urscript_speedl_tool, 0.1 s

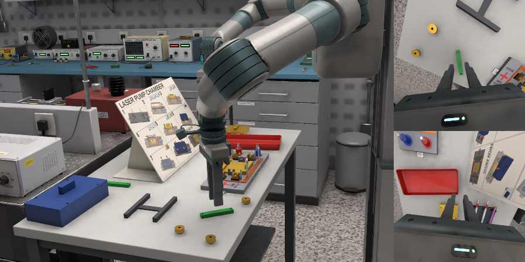R 48 508 1888, 1 100 0, -92 1 39, 24. L 21 581 1247, 0 100 0, -26 0 97, 34. Base. Camera 633, -2 29 96, 100 5 0

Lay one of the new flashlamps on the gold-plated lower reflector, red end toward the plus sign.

speedl(in_tool([-0.186, 0.138, 0.043, 0.00, -0.01, -0.03]), a=5) # right
rq_move(207) # right
speedl(in_tool([0.000, 0.000, 0.000, 0.00, 0.00, 0.00]), a=5) # left
rq_move(187) # left
set_base([0.000, 0.000, 0.00])
